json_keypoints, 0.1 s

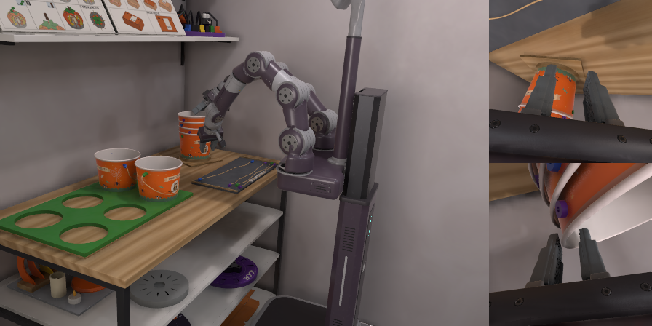R 713 -252 222, 65 38 -66, -27 93 26, 24. L 498 24 132, 38 -47 -79, 68 73 -10, 36. Base. Camera -365 1659 628, 37 -88 -29, -91 -40 6
{"right": {"points": [634.1, -297.5, 301.1, 718.5, -272.5, 216.7, 706.5, -231.7, 228.2]}, "left": {"points": [452.4, 80.2, 227.5, 517.4, 43.9, 129.3, 479.2, 3.1, 135.1]}, "base": [0.0, 0.0, 0.000]}

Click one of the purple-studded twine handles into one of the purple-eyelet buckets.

{"right": {"points": [634.0, -297.4, 301.1, 718.5, -272.4, 216.7, 706.5, -231.6, 228.3]}, "left": {"points": [442.1, 78.8, 231.2, 492.8, 46.9, 125.2, 473.5, 11.3, 134.9]}, "base": [0.1, -0.1, 0.000]}
